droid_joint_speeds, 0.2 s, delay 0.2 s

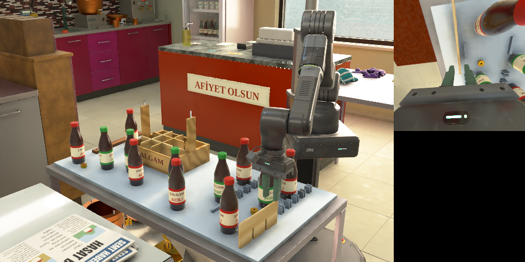R joints 24 58 61 0 61 22, 607 -318 123, 0 0 -100, -72 -69 0, 24. Torso joints 499. Base. Camera 1703 -574 724, -94 4 -34, 5 100 -2

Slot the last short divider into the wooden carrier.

[-0.01, 0.11, 0.05, -0.02, -0.19, -0.02, 0.78, 0.000, 0.000, 0.000, 0.00]
